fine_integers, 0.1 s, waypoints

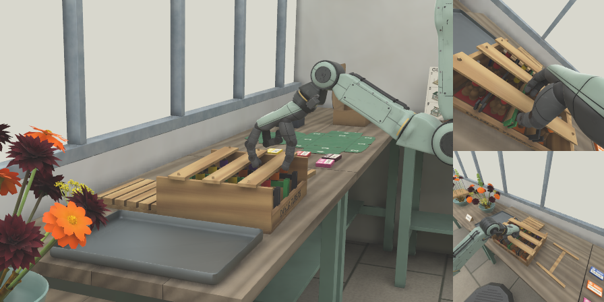R 408 -232 127, 4 -3 -100, 87 -49 5, 57, tips 20 17 148, 31 93 150, 8 93 150, -13 50 71. Base. Camera 776 1284 467, -16 -97 -20, -99 16 1
40765,-23242,12672,26758,15616,262,5682,1953,1739,14846,3095,9337,14999,836,9326,14993,-1324,4974,7064,0,0,0

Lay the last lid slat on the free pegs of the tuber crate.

40781,-23249,19694,26778,15672,366,9031,1944,-14,14852,3098,11152,15007,839,11147,14993,-1323,4874,7873,-13,1,10
